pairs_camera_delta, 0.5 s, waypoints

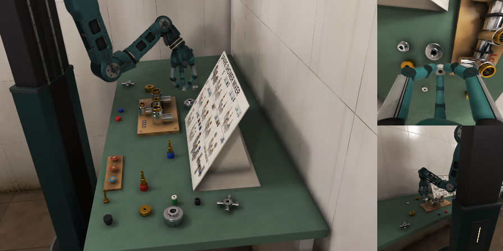R -19 -161 1478, 6 86 50, -93 -14 35, 17, tips 0 -16 152, 14 8 152, -16 9 152. Base. Camera 1544, -5 -86 -50

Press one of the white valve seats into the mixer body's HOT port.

position x=-104 y=-6 z=-14 rotation rx=-0.3 ry=-2.8 rz=-0.7 grip=-15 thumb thumb_x=+0 thumb_y=+8 thumb_z=-3 index index_x=-10 index_y=-5 index_z=-5 middle middle_x=+10 middle_y=-5 middle_z=-5 | base forward=+0 left=+0 turn_left=+0.0
